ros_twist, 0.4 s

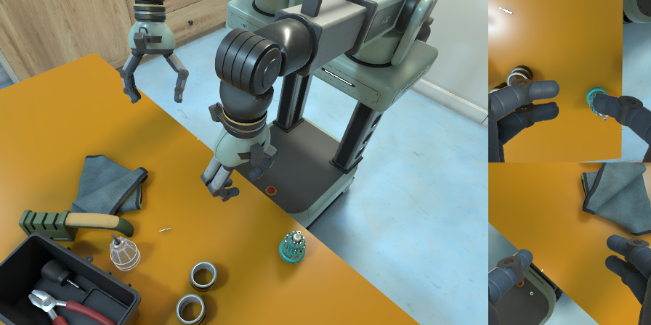R 585 -45 183, 30 30 -90, 71 -71 0, 74, tips 0 -46 145, 12 45 147, -12 45 147. L 616 244 177, 1 0 -100, -98 21 -1, 30, tips 0 30 130, 12 -17 131, -12 -17 131. Camera 846 456 629, -47 -42 -78, -71 71 5

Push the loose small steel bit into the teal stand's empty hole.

right_twist: {linear: {x: 0.000, y: 0.000, z: 0.000}, angular: {x: 0.00, y: 0.00, z: 0.00}}
right_gripper: {position: 0.074}
right_thumb: {thumb_x: 0.000, thumb_y: 0.000, thumb_z: 0.000}
right_index: {index_x: 0.000, index_y: 0.000, index_z: 0.000}
right_middle: {middle_x: 0.000, middle_y: 0.000, middle_z: 0.000}
left_twist: {linear: {x: 0.189, y: -0.162, z: -0.070}, angular: {x: 0.03, y: -0.05, z: -1.18}}
left_gripper: {position: 0.017}
left_thumb: {thumb_x: 0.000, thumb_y: -0.021, thumb_z: 0.000}
left_index: {index_x: 0.000, index_y: 0.007, index_z: 0.000}
left_middle: {middle_x: 0.000, middle_y: 0.007, middle_z: 0.000}
